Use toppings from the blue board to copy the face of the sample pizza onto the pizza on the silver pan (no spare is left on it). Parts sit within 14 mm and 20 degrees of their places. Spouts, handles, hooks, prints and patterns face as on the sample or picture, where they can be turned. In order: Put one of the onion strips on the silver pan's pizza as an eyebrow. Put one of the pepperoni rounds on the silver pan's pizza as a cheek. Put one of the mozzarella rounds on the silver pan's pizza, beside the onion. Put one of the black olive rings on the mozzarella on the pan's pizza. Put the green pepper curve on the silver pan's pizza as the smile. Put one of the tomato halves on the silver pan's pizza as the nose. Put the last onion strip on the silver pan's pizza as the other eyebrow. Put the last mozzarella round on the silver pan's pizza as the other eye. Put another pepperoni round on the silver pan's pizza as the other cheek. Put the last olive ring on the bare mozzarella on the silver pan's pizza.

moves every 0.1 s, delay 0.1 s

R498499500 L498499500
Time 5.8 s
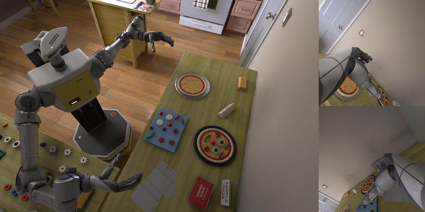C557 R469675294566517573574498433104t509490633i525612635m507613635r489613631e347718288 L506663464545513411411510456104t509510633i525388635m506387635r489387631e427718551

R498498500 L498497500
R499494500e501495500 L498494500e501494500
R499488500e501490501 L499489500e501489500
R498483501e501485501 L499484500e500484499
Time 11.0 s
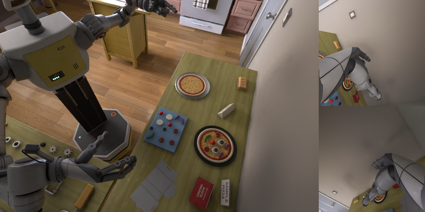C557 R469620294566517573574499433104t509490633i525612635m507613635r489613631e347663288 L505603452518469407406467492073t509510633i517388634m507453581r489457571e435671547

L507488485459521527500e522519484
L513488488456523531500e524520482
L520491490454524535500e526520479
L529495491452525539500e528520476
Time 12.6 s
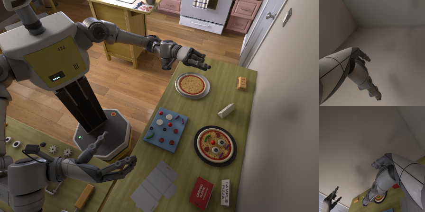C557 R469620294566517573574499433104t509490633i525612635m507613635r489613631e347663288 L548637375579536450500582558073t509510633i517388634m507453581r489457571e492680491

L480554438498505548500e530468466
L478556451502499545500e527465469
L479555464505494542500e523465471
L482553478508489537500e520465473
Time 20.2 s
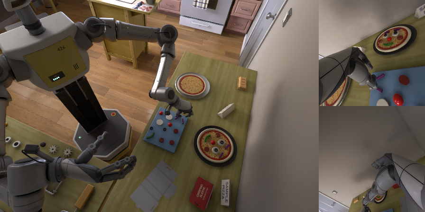C557 R469620294566517573574499433104t509490633i525612635m507613635r489613631e347663288 L537725378502600500400502498008t517468622i519434623m507453580r489457571e510648464

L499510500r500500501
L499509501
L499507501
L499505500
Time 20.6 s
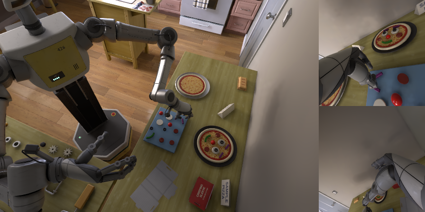C557 R469620294566517573574499433104t509490633i525612635m507613635r489613631e347663288 L537729378502600500400502498008t517467622i518432623m506453580r489456572e510651463

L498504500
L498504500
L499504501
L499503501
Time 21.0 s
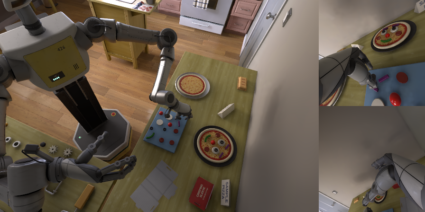C557 R469620294566517573574499433104t509490633i525612635m507613635r489613631e347663288 L537732378502600500400502498008t517467622i518432623m506453580r489457572e510652463

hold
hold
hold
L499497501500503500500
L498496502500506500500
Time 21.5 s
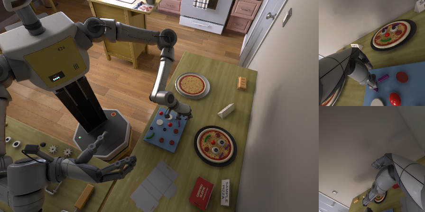C557 R469620294566517573574499433104t509490633i525612635m507613635r489613631e347663288 L537732378502600500400502499008t517467622i518432623m506453580r489457572e510652463

L496497503500510500500
L495497505500513500500
L494497506500516500500e500490514
L494498506500518500500e500488515
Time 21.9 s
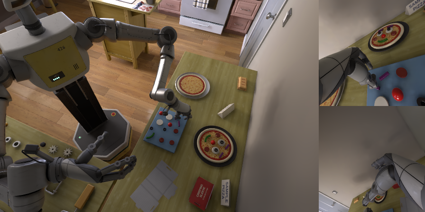C557 R469620294566517573574499433104t509490633i525612635m507613635r489613631e347663288 L536731379502600500401502515008t517467622i518432623m506453580r489457572e510649469

L494498507500518500500
L494498508499518500500
L493499507499518500500
L493499507500518500500
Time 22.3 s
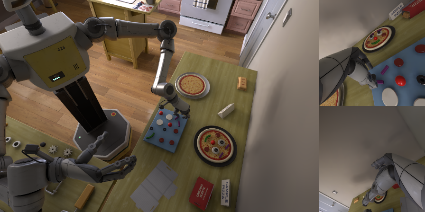C557 R469620294566517573574499433104t509490633i525612635m507613635r489613631e347663288 L533731382502600499409502541008t517467622i518432623m506453580r489457572e509645477

L493500507500517501500
L494501506499517501500
L495501505499515500500
L496501504500512500500
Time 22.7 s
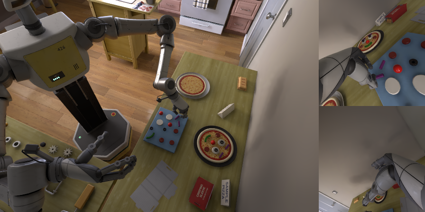C557 R469620294566517573574499433104t509490633i525612635m507613635r489613631e347663288 L531731385502600499422502563008t517467622i518432623m506453580r489457572e508642483

R498499500 L497502502500508500500
L498501501500506500500
hold
hold
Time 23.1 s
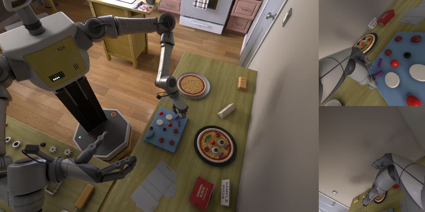C557 R469620294566517573574499433104t509490633i525612635m507613635r489613631e347663288 L530732386502600499430502572008t517467622i518432623m506453580r489457572e507641484

hold
L499505501500501500500
L499510501
L499512501
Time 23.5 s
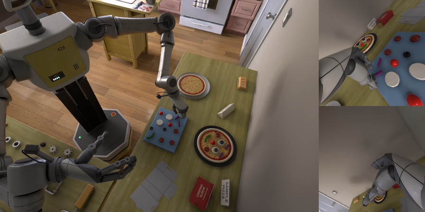C557 R469620294566517573574499433104t509490633i525612635m507613635r489613631e347663288 L530734386502600499431502572008t517467622i518432623m506453580r489457572e507643484

L499511500
L499510500e501506494
L499508500
L498506500
